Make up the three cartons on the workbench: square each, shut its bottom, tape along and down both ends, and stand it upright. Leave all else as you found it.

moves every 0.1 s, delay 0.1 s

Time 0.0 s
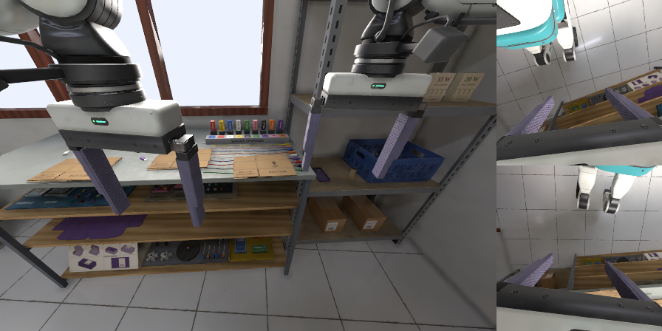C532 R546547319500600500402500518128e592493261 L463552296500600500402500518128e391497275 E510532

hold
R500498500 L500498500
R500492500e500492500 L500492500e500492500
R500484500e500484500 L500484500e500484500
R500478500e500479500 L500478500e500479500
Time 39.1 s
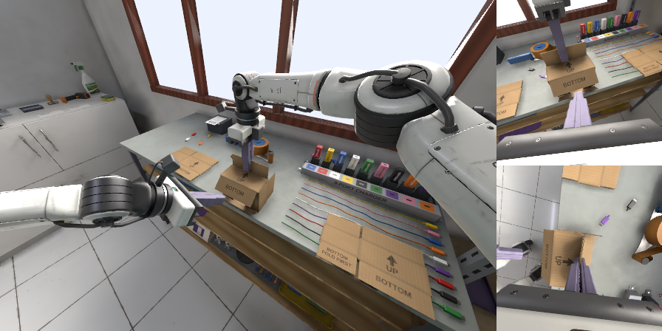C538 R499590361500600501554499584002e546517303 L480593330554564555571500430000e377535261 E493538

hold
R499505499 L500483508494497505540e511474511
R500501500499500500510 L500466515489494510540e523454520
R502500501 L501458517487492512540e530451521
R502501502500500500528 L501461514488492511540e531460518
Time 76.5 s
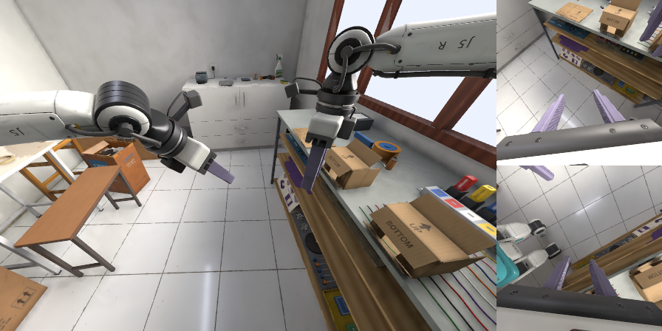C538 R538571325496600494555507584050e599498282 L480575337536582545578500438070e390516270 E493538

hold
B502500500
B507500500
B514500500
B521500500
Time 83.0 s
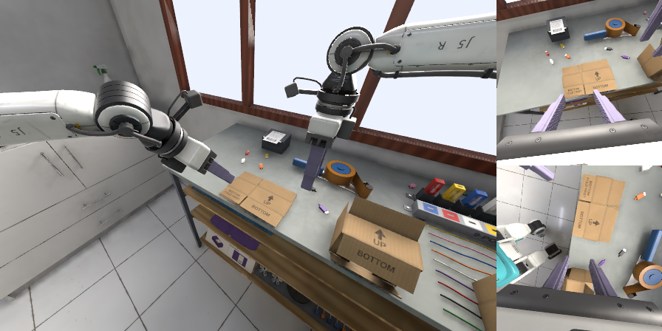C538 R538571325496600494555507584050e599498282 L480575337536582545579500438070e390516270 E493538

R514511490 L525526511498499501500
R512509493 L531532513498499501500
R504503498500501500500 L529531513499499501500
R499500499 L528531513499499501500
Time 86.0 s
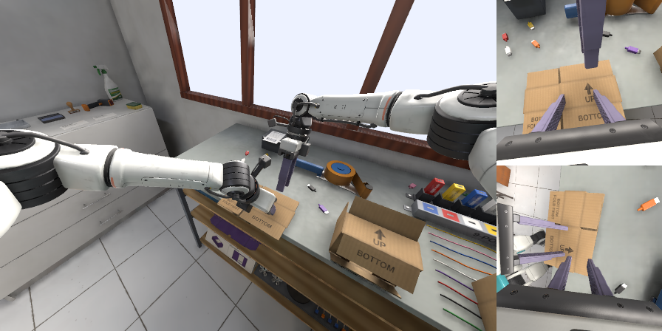C538 R529602349485596477554528580039e578522303 L512615340529586542582500443070e424533291 E493538

R502515503 L504505493
R501506502 L502505495499500500500
L501505496
hold
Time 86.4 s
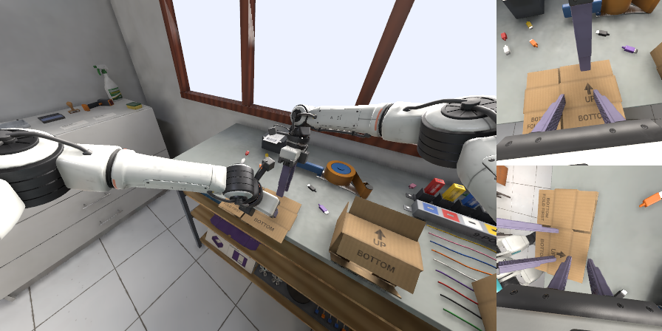C538 R530610351484596477554528580039e577527304 L513615337528586543583501444070e425533291 E493538

hold
R499507501
R498514502
R498517502
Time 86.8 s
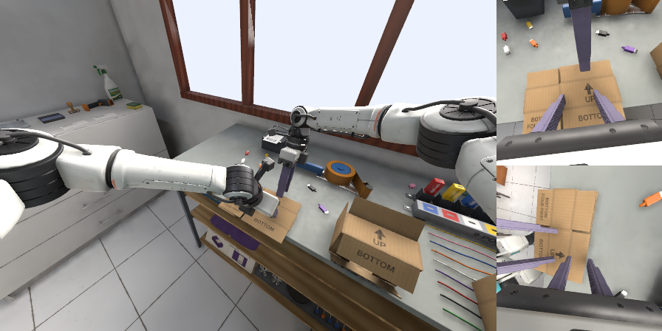C538 R529612351484596477554528580039e577527304 L513615337528586543583501444070e425533291 E493538

R498515501
R498510498
R497504496
R495502494
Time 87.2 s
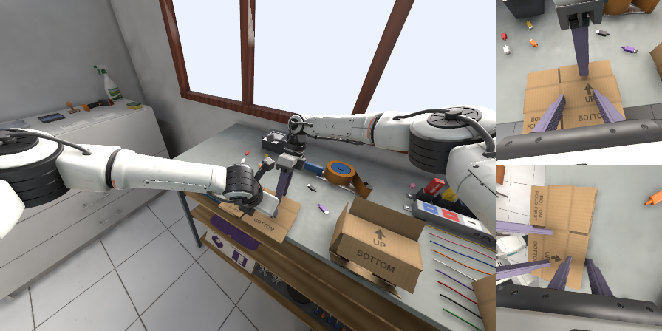C538 R529616351485596477554527580039e576530305 L513615337528586543583501444070e425533291 E493538

R494501492
R495498493
R497494495
R495487494
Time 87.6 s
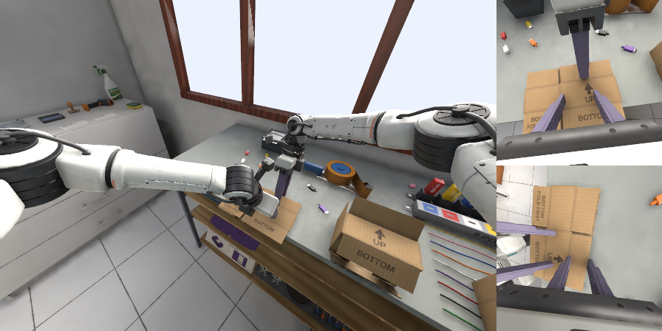C538 R527616349485596478554526580040e577529304 L513615337528586542583501444070e425533291 E493538

R493483491
R491481488
R489483486
R487487484
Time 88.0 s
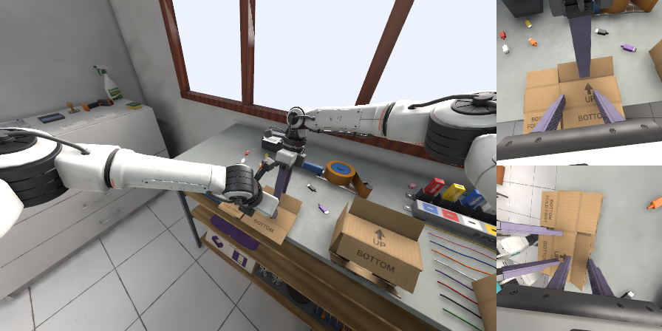C538 R526610348485597479554526580041e579525303 L513615336528587542583501444070e425533291 E493538

R488493484e501490498
R491504488
R494514492
R496520494
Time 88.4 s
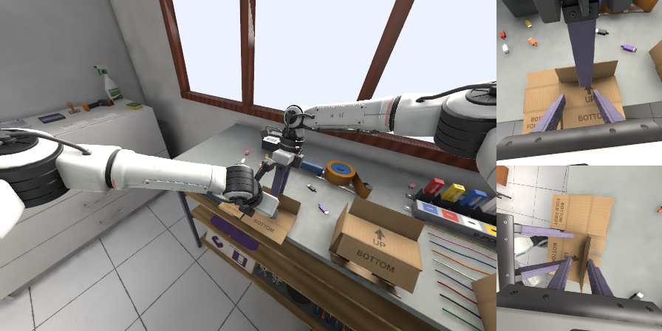C538 R522608342485596478554526580040e580521302 L513615337528586542583500444070e425533291 E493538

R497520495
R497514496
hold
hold
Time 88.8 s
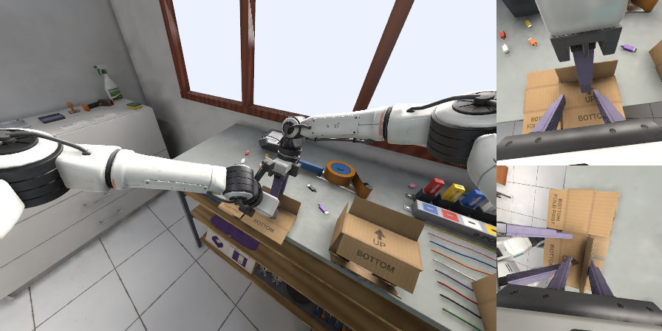C538 R522614341485596478554527580040e579525303 L513615337528586542583500444070e425533291 E493538

R499501498499500500492
hold
hold
hold
hold
